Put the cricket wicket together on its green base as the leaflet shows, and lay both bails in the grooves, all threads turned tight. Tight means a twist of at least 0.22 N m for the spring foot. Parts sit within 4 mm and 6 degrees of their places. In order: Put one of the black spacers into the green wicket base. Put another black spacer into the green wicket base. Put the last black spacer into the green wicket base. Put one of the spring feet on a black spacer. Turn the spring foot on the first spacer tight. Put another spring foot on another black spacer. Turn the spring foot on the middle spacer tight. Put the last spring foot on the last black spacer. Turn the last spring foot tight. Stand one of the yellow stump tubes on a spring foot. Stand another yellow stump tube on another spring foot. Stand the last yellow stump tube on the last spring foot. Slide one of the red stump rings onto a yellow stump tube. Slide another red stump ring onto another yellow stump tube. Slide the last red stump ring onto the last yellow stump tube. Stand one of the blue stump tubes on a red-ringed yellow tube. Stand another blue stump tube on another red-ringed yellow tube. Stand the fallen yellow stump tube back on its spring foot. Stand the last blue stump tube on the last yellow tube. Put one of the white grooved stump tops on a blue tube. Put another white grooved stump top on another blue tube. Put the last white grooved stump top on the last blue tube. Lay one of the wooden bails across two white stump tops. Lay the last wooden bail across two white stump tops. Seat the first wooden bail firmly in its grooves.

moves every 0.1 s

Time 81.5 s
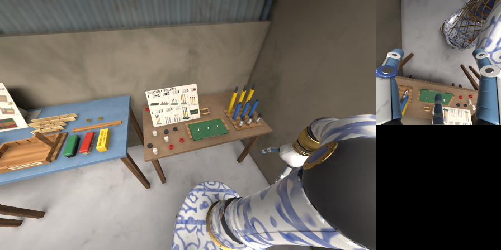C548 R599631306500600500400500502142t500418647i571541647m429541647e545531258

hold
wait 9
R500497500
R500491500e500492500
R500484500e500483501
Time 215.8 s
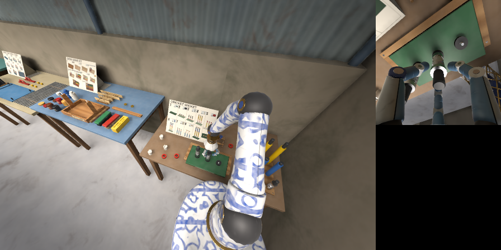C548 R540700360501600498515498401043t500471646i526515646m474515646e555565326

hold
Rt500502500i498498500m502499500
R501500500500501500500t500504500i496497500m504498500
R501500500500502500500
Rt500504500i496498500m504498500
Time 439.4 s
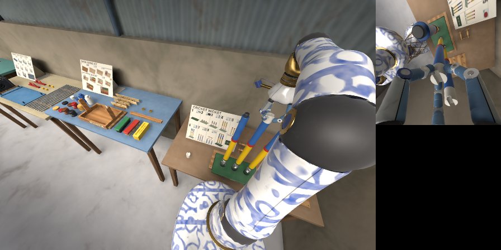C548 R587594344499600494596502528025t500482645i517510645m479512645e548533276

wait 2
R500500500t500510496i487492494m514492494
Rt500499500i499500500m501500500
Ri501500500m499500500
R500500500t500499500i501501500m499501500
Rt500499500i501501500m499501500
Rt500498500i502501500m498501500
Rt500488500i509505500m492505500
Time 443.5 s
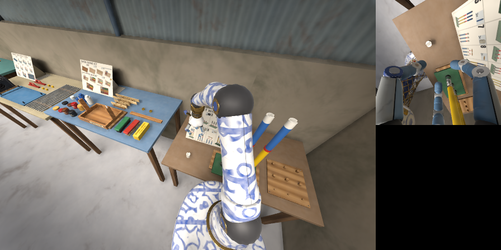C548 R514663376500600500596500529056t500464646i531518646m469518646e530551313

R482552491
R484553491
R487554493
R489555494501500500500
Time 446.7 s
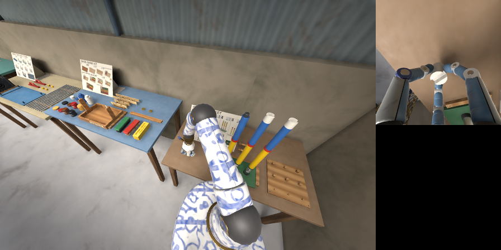C549 R504715370500600500595500531025t500481646i518510646m482511646e518581333

R504448501500491500500
R506445501499490500500
R508445502499489499500
R509444503499488499500e520467479
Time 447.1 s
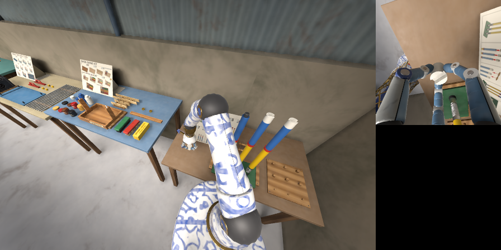C548 R505693371500600501589500545025t500481646i518510646m481511646e523564324

R511444503499488500500
R513445504499488500500
R514446504499487500500
R516446505499487500500
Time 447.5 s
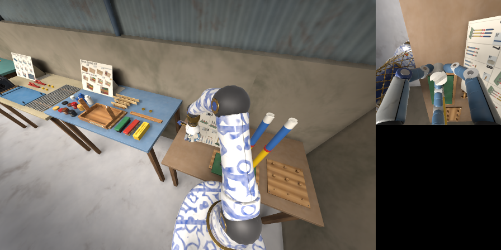C548 R511670372500600501580500560025t500481646i517510646m481511646e532552315

R518446505499487500500
R519447505499486500500
R520448505500486499500
R523448504500486499500
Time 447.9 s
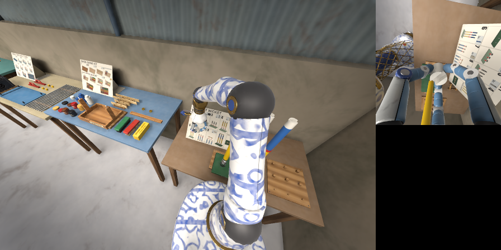C548 R518647374500600501566499575025t500481646i517510646m481511646e538544305

R524449503499486500500
R526450504499486500500
R528450503499487500500
R529451501499487500500
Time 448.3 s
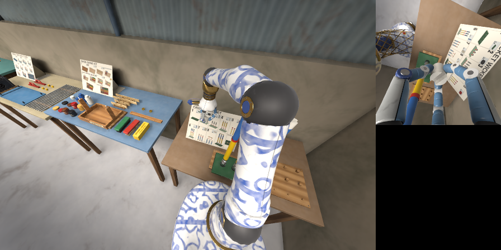C549 R529626375499600501550500587025t500481646i517510646m481511646e542540297

R530453499499487499500i474486483m526483483
R532453497500486499500
R534455494500487500500
R535456492499487500500
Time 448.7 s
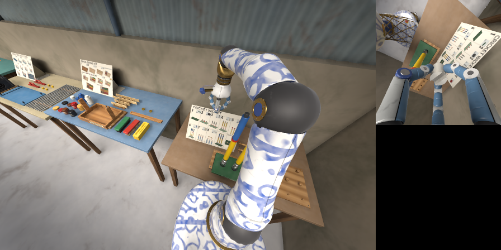C548 R542606374499600501532499595025t500481646i517510646m481510646e546538292

R535458488499488499500
R535460484499488499500
R537463479499488500500
R537467475499489500500
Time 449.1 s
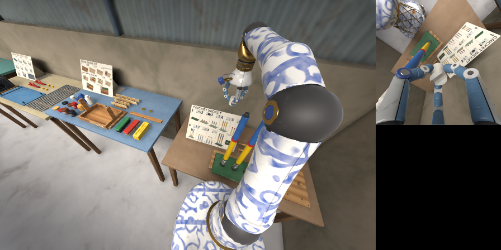C548 R557589368500600501515500599025t500481646i517510646m481510646e548536287

R537472472500490500500
R533477470500490499500
R526489474499492499500
R518499481499495500500
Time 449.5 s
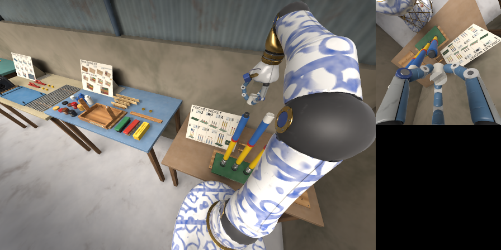C548 R571580356500600501501499600025t500481646i517510646m481510646e549534279

R510502491499498500500i475485484m527485483
R504501497
hold
R500500500
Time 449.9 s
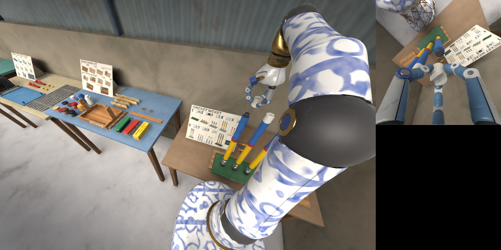C549 R573581354500600500499500600025t500481646i517510646m481511646e548533277

R499500499
R492504496500502500500t500520490i475486485m526485484
R485509493500505500500
R485513493500506500500t500519490i476487486m525485485
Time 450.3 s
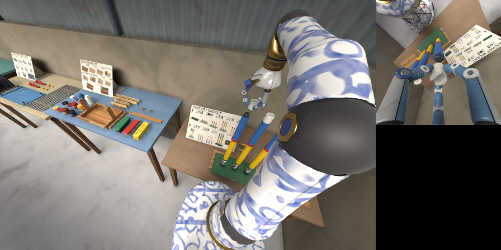C548 R569583352500600500503500600025t500481646i517510646m481511646e547533275

R490516495500506500500
R496515499
R498512500
R500511500
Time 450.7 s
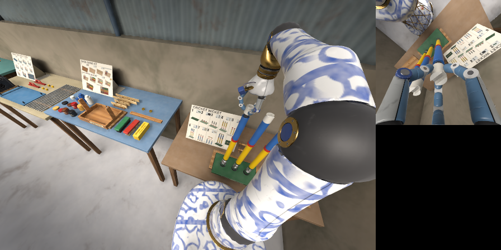C548 R567589351500600500508500600025t500481646i517510646m481511646e545532272

R500511500i477487486m524485485
R500511500
R500510500
R500506500
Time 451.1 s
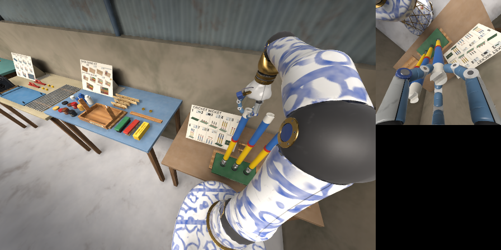C548 R567594351500600500507500600025t500481646i517510646m481511646e545532272

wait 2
R500500500t500510496i488493494m513492494
R500499500t500499500i499500500m501500500
Ri501500500m499500500
Rt500499500i501501500m499501500
Rt500499500i501501500m499501500
Rt500498500i502501500m498501500
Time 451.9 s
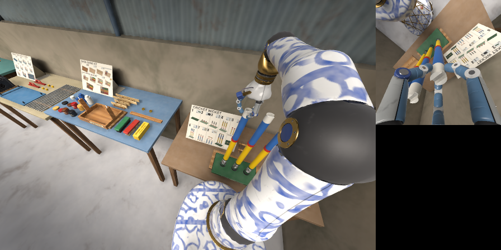C548 R567594351500600500507500600030t500478646i520511646m479512647e545532272

Rt500490500i508505500m493504500
Rt500487500i511506500m489506500
Rt500489500m492505500
Ri506503500
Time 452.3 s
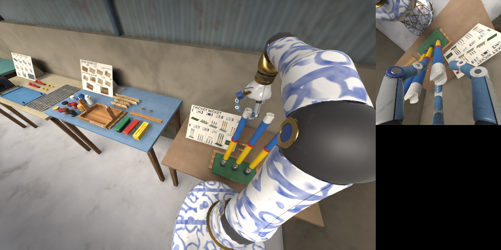C548 R567594351500600500507500600053t500465647i529517647m470518647e545532272

hold
R500493500t500499500
R500484500
R500475500
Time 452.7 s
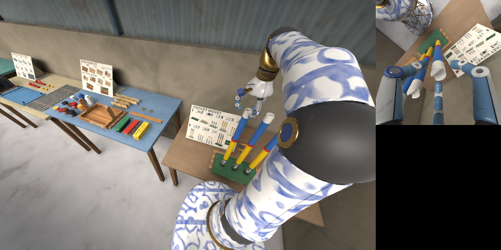C548 R567589351500600500507500600056t500464647i531518647m469518647e545532272

R500469500
R500464499
R500462499
R501467500
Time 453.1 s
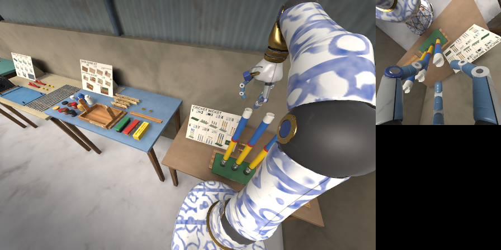C548 R567574351500600501507499600056t500464647i531518647m469518647e546533274

R501476500
R501486500
hold
R500499500
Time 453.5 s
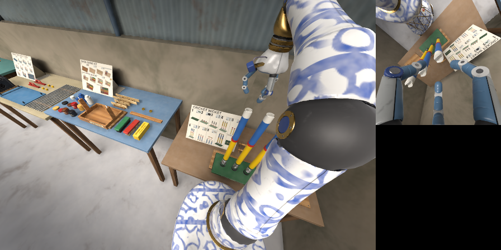C548 R567569351500600500508500600056t500464647i531518647m469518647e547533276

hold
hold
B500497498
B501489492
B502479486
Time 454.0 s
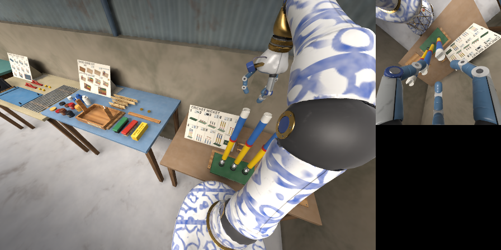C548 R567569351500600500508500600056t500464647i531518647m469518647e546533276

B503470480
B503462474
B503456469
B503450465
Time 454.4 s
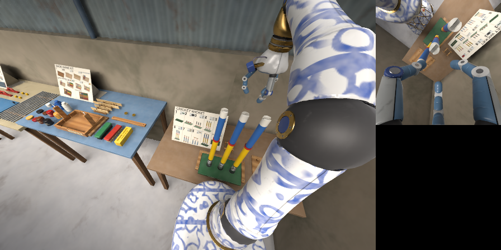C548 R567569351500600500508500600056t500464647i531518647m469518647e544533276

B503445462
B503442461
B503441460
B503442460
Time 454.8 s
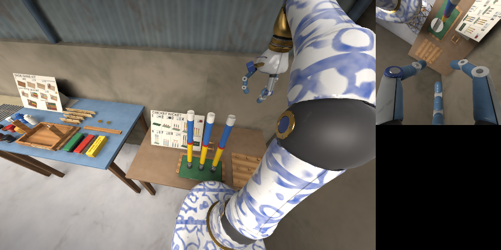C549 R567569351500600500508500600056t500464647i531518647m469518647e543533276

B503445462
B503449465
B503455469
B503462474
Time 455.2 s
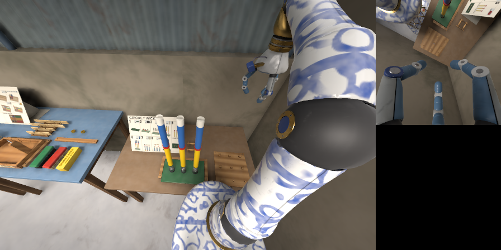C549 R567569351500600500508500600056t500464647i531518647m469518647e544533276

B503469479
B502478485
B501488492
hold
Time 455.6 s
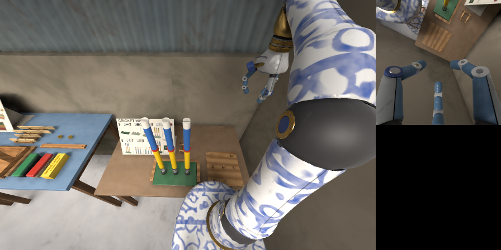C548 R567569351500600500508500600056t500464647i531518647m469518647e547533276

hold
hold
hold
R493511504500494500500
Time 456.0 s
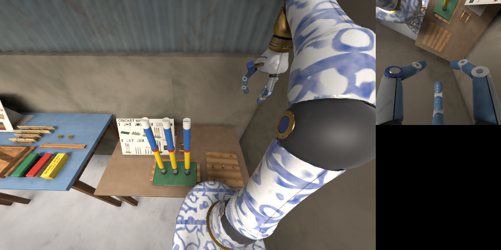C548 R567569351500600500507500600056t500464647i531518647m469518647e547533276

R486524509500487500500
R480536513500480500500
R477543514500475500500
R475546515500473500500
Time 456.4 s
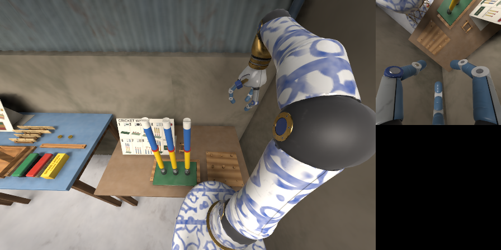C548 R559586356500600499476501597056t500464647i531518647m469518647e546533276

R475547515501471500500
R476548516501469500500
R476548515501468500500
R475548516501468500500
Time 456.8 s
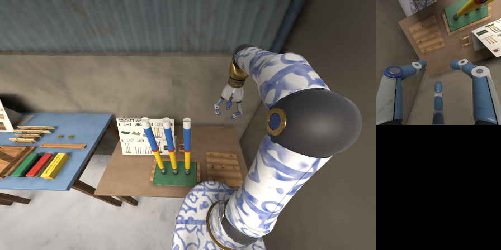C548 R548606363500600500436501577056t500464647i531518647m469518647e546534281

R475548515500467501500
R476548515500466501500
R476549515501465500500
R476548515501465500500
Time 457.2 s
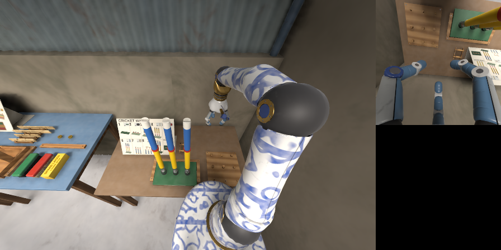C548 R538627369500600499407501536056t500464647i531518647m469518647e547537291

R476548515501465500500
R476549516501465501500
R475549516501464501500
R476548515501465500500
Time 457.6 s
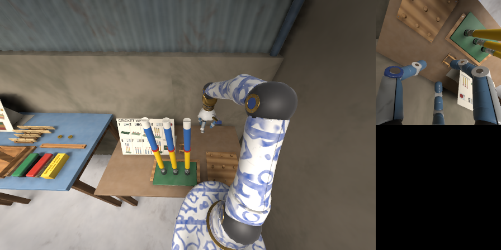C548 R527648375500600499401500485056t500464647i531518647m469518647e548545305

R476548515501465500500
R476549516501465500500
R476549516501465500500
R476549516501466500500
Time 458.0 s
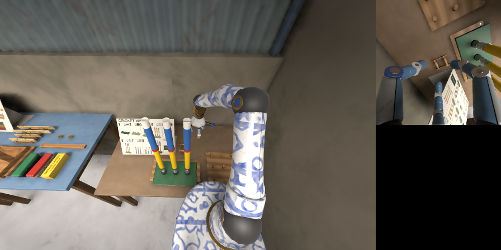C549 R517668381500600499421500439056t500464647i531518647m469518647e547557320

R477548515501467500500
R476549515501467500500
R477549516501468501500
R477549516501470501500
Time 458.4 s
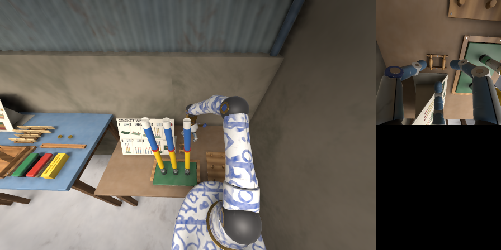C548 R507689388500600499459499409056t500464647i531518647m469518647e544574333

R477548516501471500500
R477547515501473500500
R478545514501475500500
R483537512502481500500
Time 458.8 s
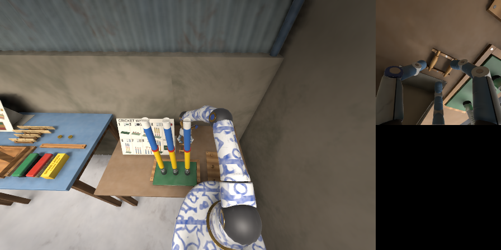C549 R497709393500600498496498400056t500464647i531518647m469518647e537595341

R488526509502487500500
R494513505501493500500
hold
hold
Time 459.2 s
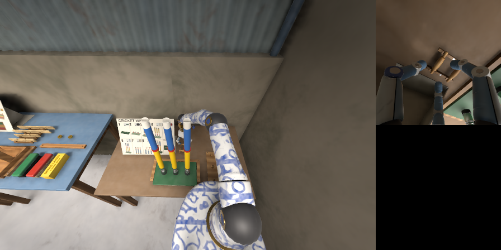C549 R495714395500600499505499400056t500464647i531518647m469518647e534602343

hold
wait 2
R501500501
hold
hold
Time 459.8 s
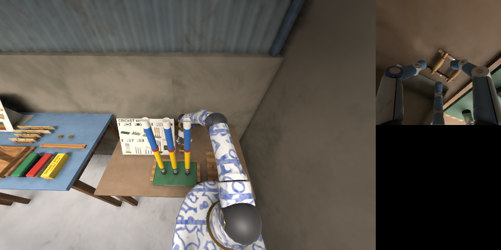C548 R495714395500600500505500400056t500464647i531518647m469518647e534602343

hold
Rt500502500i494497502m506496502
hold
Ri494497502
Ri494497501m506497501
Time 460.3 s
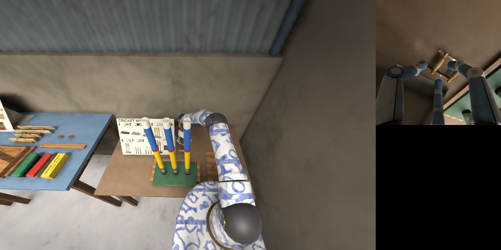C548 R495714395500600500505500400046t500466646i526515649m474515649e534602343

Ri494496501m507496501
Ri493496500m507496500
Ri492495499m508495499
Ri491495498m509494498
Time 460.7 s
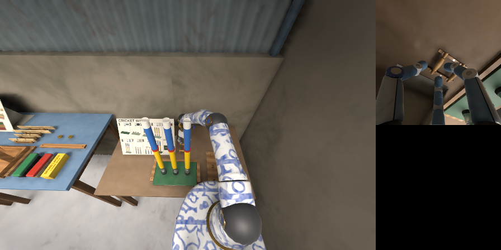C548 R495714395500600500505500400034t500466647i518510649m483510649e534602343

Ri491495498m509494498
Ri492496498m507496498
Ri495497499
hold
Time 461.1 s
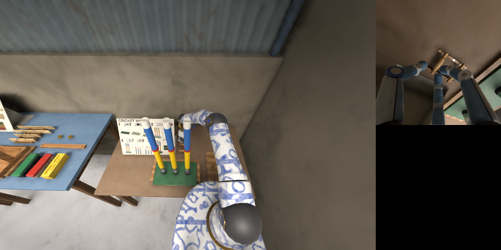C548 R495714395500600500505500400021t500466647i509505647m490505647e534602343

R500501499
R499507494500502500500
R497514489500505500500m501500500
R497519489
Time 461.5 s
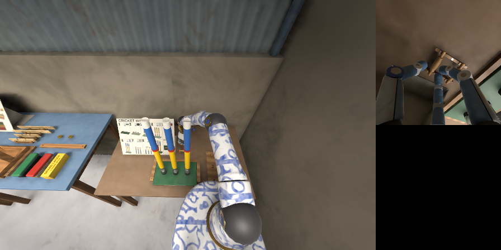C548 R494718393500600500500500400020t500466647i509505647m491505647e534603343

R498520493501502500500
R500517496
R500513499500501500500
R500507500
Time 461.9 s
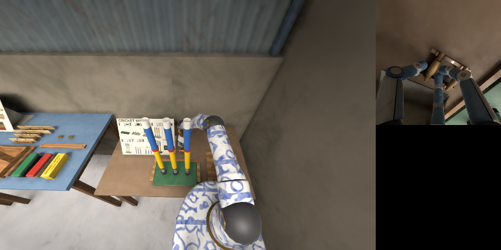C548 R494725391500600500499500400020t500466647i509505647m491505647e532607343

hold
hold
Rt500503500i497498500m503498500
Rt500505500i495497500m505497500
Rt500505500
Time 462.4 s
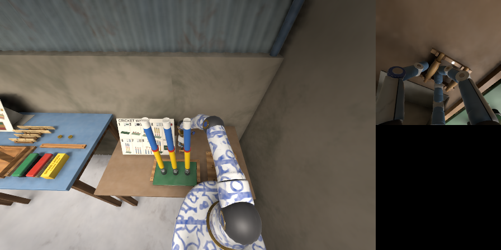C548 R494725391500600500499500400015t500469647i507503648m493504648e532608343

Rt500505500
Rt500505500
Rt500505500
Rt500501500i495498498m505498498
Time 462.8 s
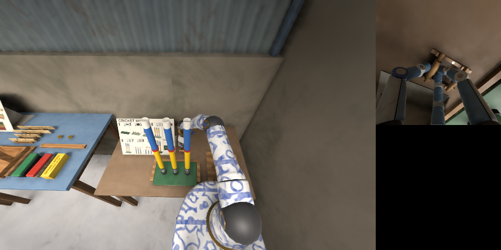C549 R494725391500600500499500400011t500474647i507503648m493503648e532608343

Rt500505498i490495494m510495494
Rt500509496i484492490m516492490
Rt500513495i480491487m519491487
Rt500512495
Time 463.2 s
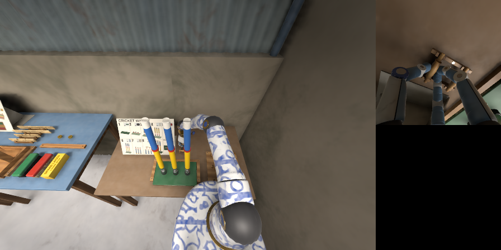C549 R494725391500600500499500400008t500475646i505500647m495501647e532608343

Rt500512495i481491487m519491487
hold
hold
Rt500512495
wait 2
R500489499
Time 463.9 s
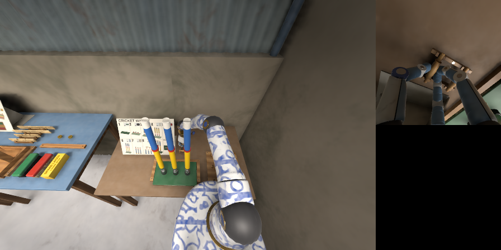C549 R494725391500600500499500400008t500475646i505500647m495500647e532608343

R500477499500502500500
R501464499500507501500
R502456499500513501500
R502451498500517500500
